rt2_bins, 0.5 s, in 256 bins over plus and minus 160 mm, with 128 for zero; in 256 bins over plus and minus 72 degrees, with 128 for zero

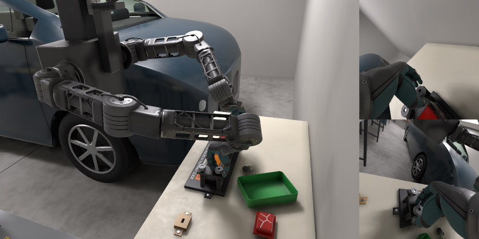R 600 -170 961, 1 2 -100, -82 58 0, 35, tips 15 22 125, 24 72 126, 6 71 125, -10 41 66. L 600 131 966, 0 0 -100, -34 -94 0, 35, tips 15 -22 124, 23 -72 125, 6 -72 125, -10 -40 66. Base. Camera 770 -866 1517, -36 82 -45, 93 37 -6

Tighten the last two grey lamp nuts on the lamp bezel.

0 128 128 129 128 128 143 162 128 128 128 128 128 128 128 128 128 128 128 128 127 128 128 128 128 144 162 128 128 128 128 128 128 128 128 128 128 128 128 128 128 128
